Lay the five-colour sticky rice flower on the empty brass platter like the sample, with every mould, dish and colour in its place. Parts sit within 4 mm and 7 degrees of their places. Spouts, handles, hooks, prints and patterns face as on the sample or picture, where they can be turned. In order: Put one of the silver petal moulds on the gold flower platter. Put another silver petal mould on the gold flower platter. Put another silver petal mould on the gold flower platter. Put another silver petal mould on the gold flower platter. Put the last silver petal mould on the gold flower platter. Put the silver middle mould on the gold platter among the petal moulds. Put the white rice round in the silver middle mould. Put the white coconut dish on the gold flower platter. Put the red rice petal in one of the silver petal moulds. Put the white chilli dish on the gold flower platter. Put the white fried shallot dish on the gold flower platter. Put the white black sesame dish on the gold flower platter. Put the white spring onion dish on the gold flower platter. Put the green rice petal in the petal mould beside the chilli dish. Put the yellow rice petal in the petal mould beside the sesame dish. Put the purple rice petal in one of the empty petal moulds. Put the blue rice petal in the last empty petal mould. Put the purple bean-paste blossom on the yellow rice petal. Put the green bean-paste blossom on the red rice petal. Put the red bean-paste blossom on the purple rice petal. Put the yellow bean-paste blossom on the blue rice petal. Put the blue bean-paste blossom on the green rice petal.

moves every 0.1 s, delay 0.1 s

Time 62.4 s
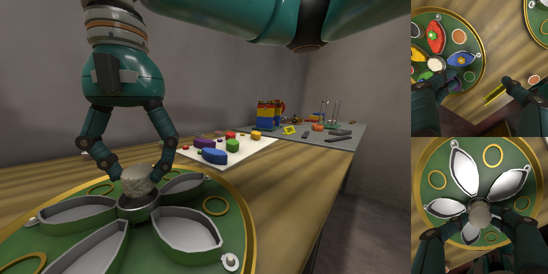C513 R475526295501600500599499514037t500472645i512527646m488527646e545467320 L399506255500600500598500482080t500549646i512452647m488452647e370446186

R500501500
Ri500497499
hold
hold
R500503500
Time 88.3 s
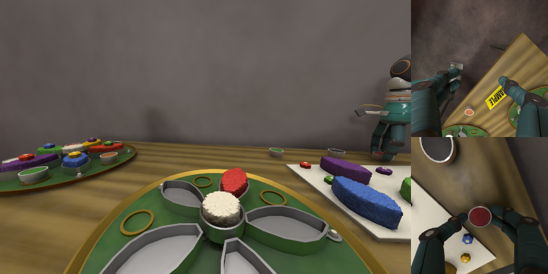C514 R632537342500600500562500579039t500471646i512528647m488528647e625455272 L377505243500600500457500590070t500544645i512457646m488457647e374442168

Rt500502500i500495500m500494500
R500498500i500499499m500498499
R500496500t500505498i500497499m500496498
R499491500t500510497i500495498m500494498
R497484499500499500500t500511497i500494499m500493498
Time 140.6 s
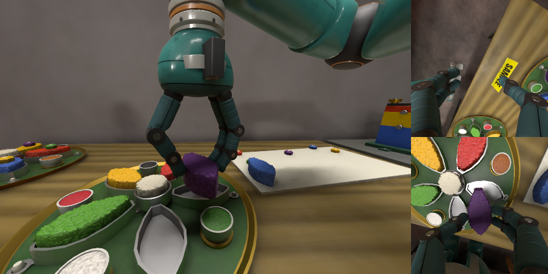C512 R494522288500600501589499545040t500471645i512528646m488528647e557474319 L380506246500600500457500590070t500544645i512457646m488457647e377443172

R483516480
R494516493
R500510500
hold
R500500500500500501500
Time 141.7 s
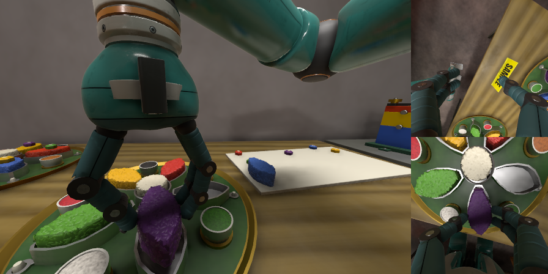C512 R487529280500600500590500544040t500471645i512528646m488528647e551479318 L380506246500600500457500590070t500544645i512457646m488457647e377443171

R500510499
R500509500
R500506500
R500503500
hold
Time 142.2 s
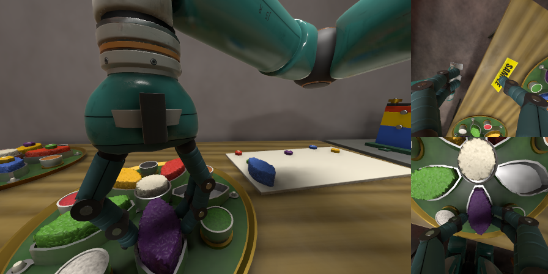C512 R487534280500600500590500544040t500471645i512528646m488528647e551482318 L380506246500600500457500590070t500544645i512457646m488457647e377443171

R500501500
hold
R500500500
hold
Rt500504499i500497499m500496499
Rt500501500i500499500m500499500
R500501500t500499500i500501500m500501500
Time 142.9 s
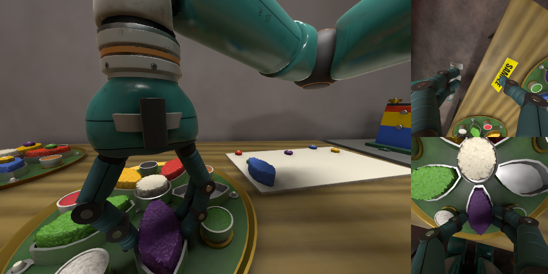C512 R487534280500600500590500544040t500471645i512528646m488528647e551482318 L380506246500600500457500590070t500544645i512457646m488457647e377443171

Rt500498500i500502500m500502500
Rt500497500i500504500m500504500
R500499500t500496500i500505500m500505500
R500497500t500490500i500510500m500512500
R501492500500501500500m500509500
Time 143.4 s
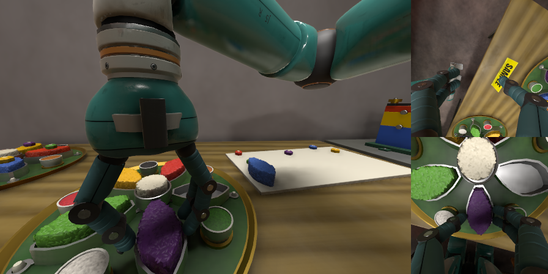C512 R487533280500600500590500544051t500466645i512534646m488533647e551481318 L380506246500600500457500590070t500544645i512457646m488457647e377443171

R503487502
R513484511500502500500
R524484522500504500500
R536488532500506500500
R543492538500507500500
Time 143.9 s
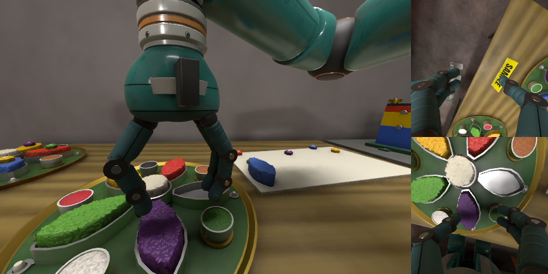C512 R497526288500600500592500538063t500459645i512539646m488539647e565477318 L380506246500600500457500590070t500544645i512457646m488457647e377443171

R546496541500507499500e563488489
R545497541500507499500
R545497541500507500500
R545498539500507500500
R540501536500507500500
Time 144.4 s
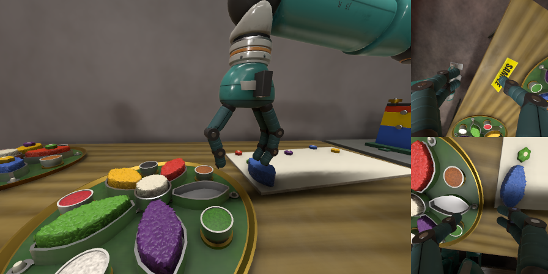C512 R521524310500600500597501526063t500459645i512540646m488540647e596471309 L380506246500600500457500590070t500544645i512457646m488457647e377443171

R533504530500506500500
R521506520501504499500
R511507511501502499500
R504506504
hold
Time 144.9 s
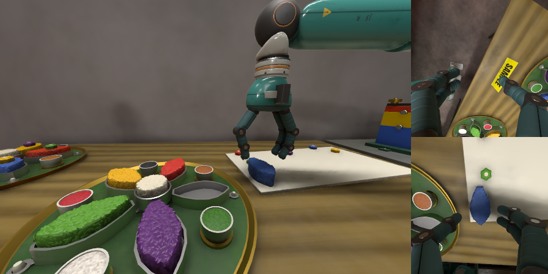C512 R532527320500600500598500520063t500459645i512540646m488540647e605470304 L380506246500600500457500590070t500544645i512457646m488457647e377443171

R500501500
hold
R500500500
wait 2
R500504500t500505500i500495500m500495500
R500508500500501500500
R500512500t500505500i500495500m500495500
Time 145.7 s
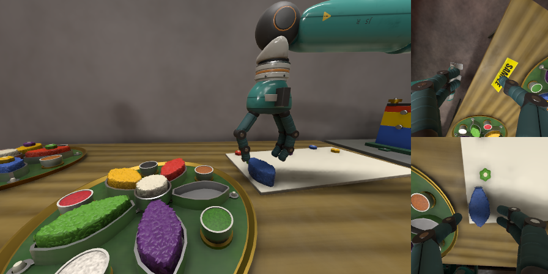C512 R532529320500600500598500519058t500462645i512537646m488537647e605471304 L380506246500600500457500590070t500544645i512457646m488457647e377443171

R500513501t500505500i500495500m500495500
R500511501t500505500i500495500m500495500
R500508500t500505500i500495500m500495500
R500505499t500505500i500495500m500495500
Rt500505500i500495500m500495500
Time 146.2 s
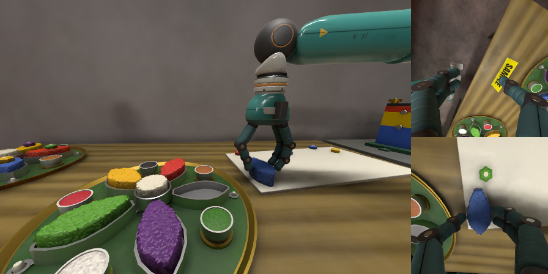C512 R532534320500600500598500519045t500469645i512530647m488530647e605473304 L380506246500600500457500590070t500544645i512457646m488457647e377443171

Rt500505500i500495500m500495500
Rt500501500i500499500m500499500
R500499500t500504499i500498499m500497499
R500497500t500506499i500496499m500496499
R499491500500499500500i500496499
R496484498500495500500i500495499m500495499e498490502
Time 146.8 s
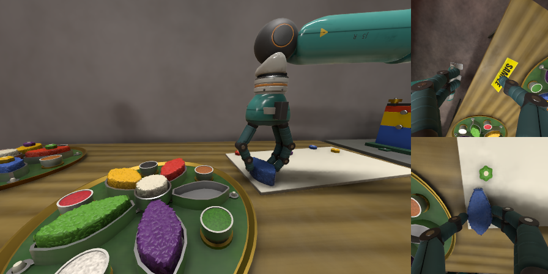C512 R532533320500600500598500519040t500471646i512528646m488528647e605473304 L380506246500600500457500590070t500544645i512457646m488457647e377443171

R486478492500481500500
R475476486500467500500
R466482482500455500500
R462490479500449500500
R460496478500446500500
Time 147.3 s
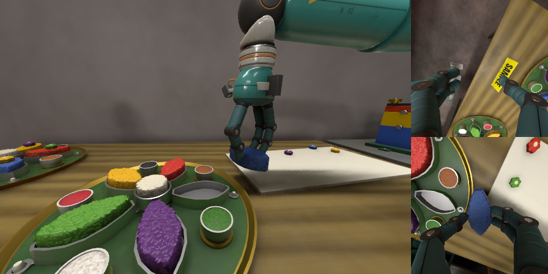C512 R518523312500600500567500574040t500471646i512528646m488528647e592471311 L380506246500600500457500590070t500544645i512457646m488457647e377443172

R460501479500447500500e457505516
R463505480500451500500
R468508483500457500500
R479512488500470500500
R489512494500484500500
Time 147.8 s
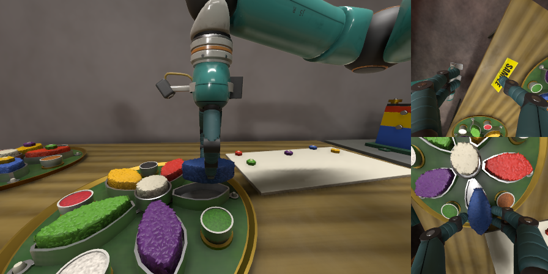C512 R500526303500600500492500600040t500471646i512528646m488528647e573476317 L380506246500600500457500590070t500544645i512457646m488457647e377443171

R496509498500494500500
hold
hold
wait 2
R500503499
R500506499500501500500
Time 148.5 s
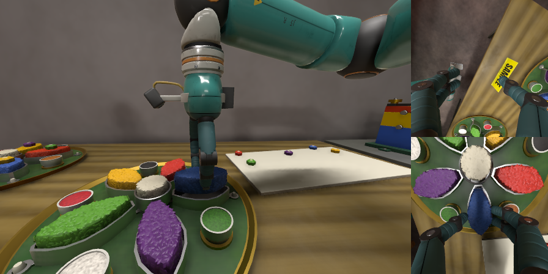C512 R499529302500600500486500599040t500471646i512528646m488528647e572477317 L380506246500600500457500590070t500544645i512457646m488457647e377443171

R500509500
R500510500
R500509500
R500506500
R500503500
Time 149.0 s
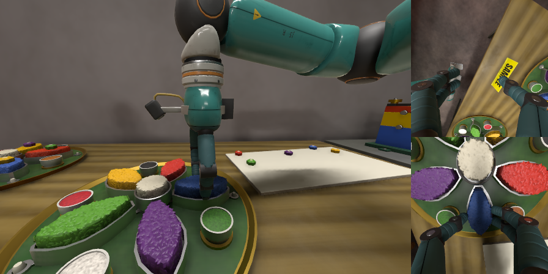C512 R499534302500600500487500599040t500471646i512528646m488528647e572480317 L380506246500600500457500590070t500544645i512457646m488457647e377443171

R500501500
hold
hold
R500501500t500503499i500498500m500498500
Rt500499500i500500501m500499500
R500501500t500498500i500502500m500502500
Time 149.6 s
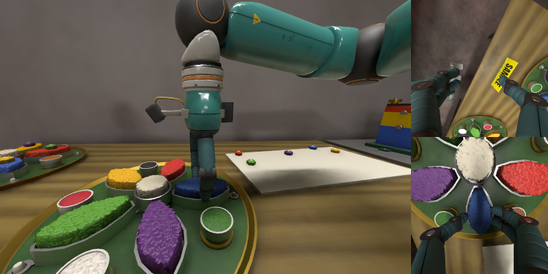C512 R499534302500600500487500599040t500471646i512528646m488528647e572480317 L380506246500600500457500590070t500544645i512457646m488457647e377443171

Rt500497500i500503500m500503500
R501499500t500496500i500504500m500504500
R501497500t500496500i500504500m500504500
R500493500
R500488500
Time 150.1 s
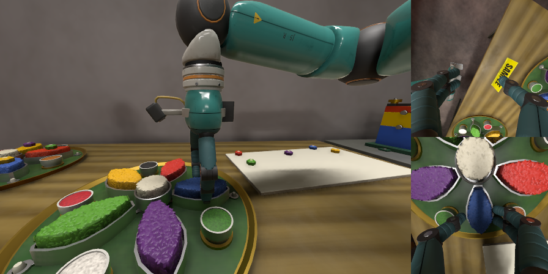C512 R499533302500600500487500599050t500466646i512533647m488533647e572480317 L380506246500600500457500590070t500544645i512457646m488457647e377443171

R500480500
R500475500
R500478500
R500485500
R500492500
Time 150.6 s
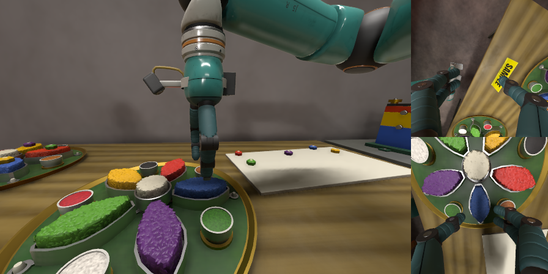C512 R499523302500600500487500599051t500465646i512533647m488533647e572474317 L380506246500600500457500590070t500544645i512457646m488457647e377443171

R500497500
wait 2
Rt500498501i500502501m500502501
Rt500488503i500512502m500512502
Rt500474503i500522502m500522502
Rt500469501i500534500m500534500
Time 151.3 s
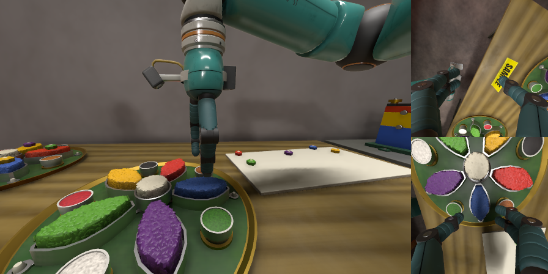C512 R499522302500600500487500599071t500455649i512543649m488543649e571473318 L380506246500600500457500590070t500544645i512457646m488457647e377443171

Rt500473498i500531498m500531498
Rm500521497
Rt500489497
Rt500493498
Rt500496498
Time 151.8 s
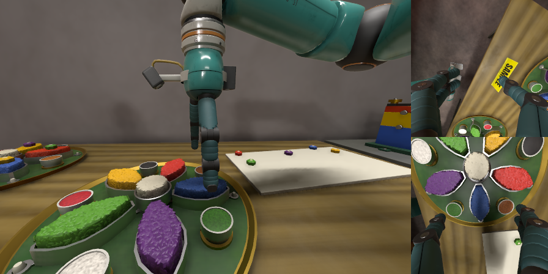C512 R499522302500600500487500599126t500425646i512573647m488573647e571474318 L380506246500600500457500590070t500544645i512457646m488457647e377443171

R501500501t500509500i500492500m500492500
R504500504t500513500i500488500m500488500
R508501507500501500500t500512500m500489500
R512501509500502500500t500509499i500491499m500490499
R515501511500502500500t500507499i500490499m500490499
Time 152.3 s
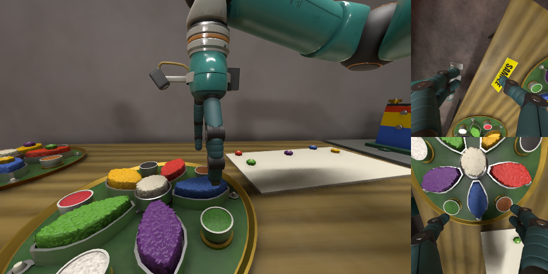C512 R502522305500600500489500599106t500438646i512561647m488561647e575473317 L380506246500600500457500590070t500544645i512457646m488457647e377443171

R519501514500502500500t500506500i500490500m500489500
R522502517500503500500t500506500i500489500m500488500
R526502520500504500500t500506500i500488498m500487497
R528502522500504500500t500507500i500489495m500488493
R529501523500504500500t500508500i500488489m500487487
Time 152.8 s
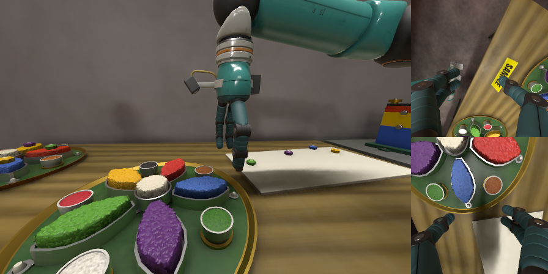C512 R515523314500600500494500600078t500448645i512544645m488542644e589473312 L380506246500600500457500590070t500544645i512457646m488457647e377443171

R530502524500504500500t500509499i500487486m500488487
R530502524500504500500t500509495i500489488m500489490e526492487
R530502523500504500500t500509491i500490493m500495495
R530501524501504500500t500509489i500497498
R530501524501503500500t500511488i500496500m500497500
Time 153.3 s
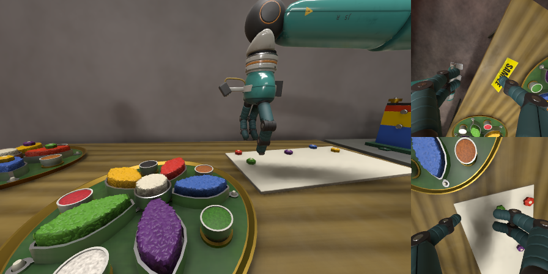C512 R531523327500600500502500600049t500462638i512528631m488528630e603469305 L380505246500600500457500590070t500544645i512457646m488457647e377442171

R531503523500504500500t500510492i500498500
R530502524500504500500t500508495
R530502524500504500500t500497504i500498500m500498500
R530502524500504500500t500494503i500499500m500499500
R530503523500504500500t500503499
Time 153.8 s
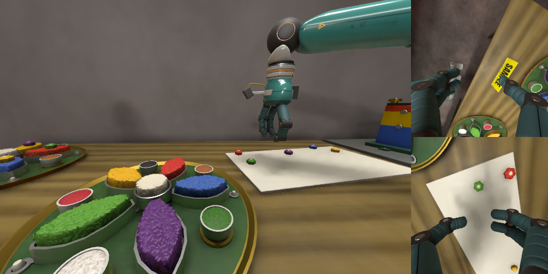C512 R548525340500600499509501600041t500468633i512525631m488526631e610467299 L380505246500600500457500590070t500544645i512457646m488457647e377443171

R530503523501504500500t500506497
R529504523501504500500t500506497
R528506523500504500500
R525509520500503500500
R522512517500502500500
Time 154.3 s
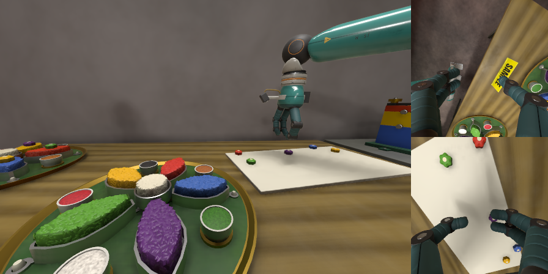C512 R563528352499600500516501599035t500473630i512525631m488525631e614467297 L380505246500600500457500590070t500544645i512457646m488457647e377442171

R519514516500502499500
R514515512500502499500
R508513507e499501501
R504509503501501500500
R502506501
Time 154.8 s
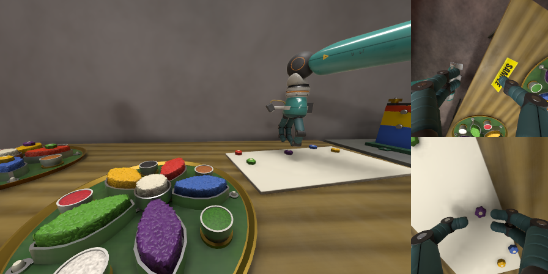C512 R570534357500600500519500598035t500473629i512525631m488525631e613469297 L380505246500600500457500590070t500544645i512457646m488457647e377442171

R501506500
hold
hold
R500500500
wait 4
R499504500t500504500i500495500m500495500
R499508500
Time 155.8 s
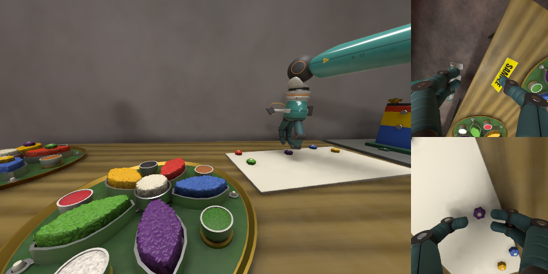C512 R570536357500600500519500598035t500473629i512525631m488525631e613470297 L380506246500600500457500590070t500544645i512457646m488457647e377443171

R500512500i500495500m500495500
R500512500t500503500i500495500m500495500
R500511500t500503500i500495500m500495500
R500508500t500503500i500495500m500495500
Rt500504500i500495500m500495500
